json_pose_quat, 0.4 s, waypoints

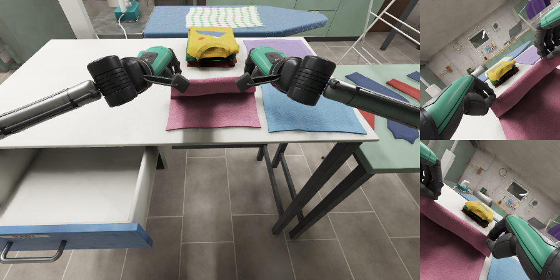R 602 -102 984, 49 16 -86, 85 15 51, 0, tips 15 46 121, 16 62 126, 3 59 125, -13 53 122, -27 54 110. L 598 93 986, 49 -15 -86, -85 15 -51, 0, tips 20 -54 119, 24 -59 126, 4 -51 124, -13 -50 122, -27 -52 110. Base. Head 0 42. Camera 141 0 1283, 65 0 -76, 0 -100 0
{"right": {"position": [0.602, -0.102, 0.984], "rotation": [0.144, 0.612, 0.745, 0.223], "gripper": 0.000, "thumb": [0.015, 0.046, 0.121], "index": [0.016, 0.062, 0.126], "middle": [0.003, 0.059, 0.125], "ring": [-0.013, 0.053, 0.122], "little": [-0.027, 0.054, 0.110]}, "left": {"position": [0.598, 0.093, 0.986], "rotation": [0.148, -0.613, 0.744, -0.221], "gripper": 0.000, "thumb": [0.020, -0.054, 0.119], "index": [0.024, -0.059, 0.126], "middle": [0.004, -0.051, 0.124], "ring": [-0.013, -0.050, 0.122], "little": [-0.027, -0.052, 0.110]}, "base": [0.000, 0.000, 0.000], "head": [-0.002, 0.734]}

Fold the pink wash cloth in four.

{"right": {"position": [0.569, -0.103, 0.961], "rotation": [0.176, 0.593, 0.739, 0.267], "thumb": [0.020, 0.072, 0.106], "index": [0.019, 0.038, 0.116], "middle": [0.004, 0.048, 0.120], "ring": [-0.013, 0.052, 0.122]}, "left": {"position": [0.564, 0.093, 0.964], "rotation": [0.182, -0.595, 0.736, -0.267], "thumb": [0.020, -0.074, 0.106], "index": [0.019, -0.034, 0.115], "middle": [0.005, -0.045, 0.120], "ring": [-0.013, -0.049, 0.122], "little": [-0.027, -0.051, 0.110]}}
